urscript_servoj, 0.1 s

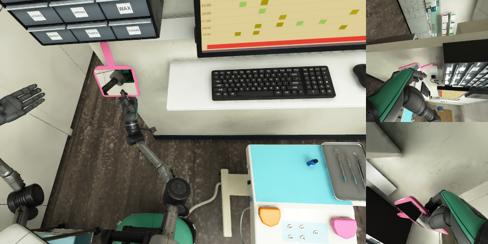R joints 69 12 -72 61 -87 -55 -61, 718 -16 1035, 28 20 94, 96 -4 -28, 2, tips 16 38 125, 21 55 125, 3 55 124, -10 40 66, -22 39 59. L joints 61 28 9 100 91 -75 99, 562 200 1258, 0 -92 39, -89 18 43, 96, tips 15 12 123, 21 -106 124, 4 -106 125, -13 -107 122, -28 -104 102. Torso joints 175. Camera 271 -369 1708, 41 12 -90, 4 -99 -11
servoj([1.2086, 0.2026, -1.2520, 1.0676, -1.5114, -0.9588, -1.0662]) # right
rq_move(249) # right
set_thumb([0.016, 0.038, 0.125]) # right
set_index([0.021, 0.055, 0.125]) # right
set_middle([0.003, 0.055, 0.124]) # right
set_ring([-0.010, 0.040, 0.066]) # right
set_little([-0.022, 0.039, 0.059]) # right
servoj([1.0727, 0.4857, 0.1493, 1.7401, 1.5952, -1.3108, 1.7284]) # left
rq_move(0) # left
set_thumb([0.015, 0.012, 0.123]) # left
set_index([0.021, -0.106, 0.124]) # left
set_middle([0.004, -0.106, 0.125]) # left
set_ring([-0.013, -0.107, 0.122]) # left
set_little([-0.028, -0.104, 0.102]) # left
set_torso([0.175])

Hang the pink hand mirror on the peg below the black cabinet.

servoj([1.2203, 0.1977, -1.2396, 1.0785, -1.4998, -0.9492, -1.0851]) # right
rq_move(253) # right
set_thumb([0.017, 0.064, 0.114]) # right
set_index([0.020, 0.042, 0.120]) # right
set_middle([0.004, 0.047, 0.121]) # right
set_ring([-0.009, 0.040, 0.066]) # right
set_little([-0.021, 0.039, 0.059]) # right
